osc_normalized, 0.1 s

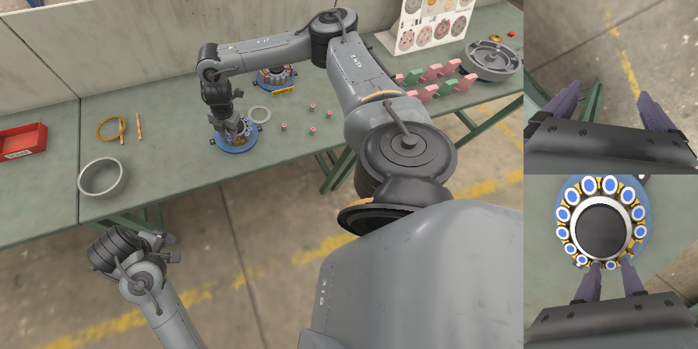R 430 -484 74, 0 0 -100, -99 10 0, 36. L 462 -35 85, 0 0 -100, 0 100 0, 94. Base. Head -73 64. Camera 178 -59 736, 12 -42 -90, -96 -29 0

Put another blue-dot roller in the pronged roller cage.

[-0.059, -0.061, 0.040, 0.001, 0.000, 0.015, 0.24, 0.000, 0.000, 0.000, 0.000, 0.000, 0.000, -1.00, 0.000, 0.000, 0.000, 0.000, 0.000]
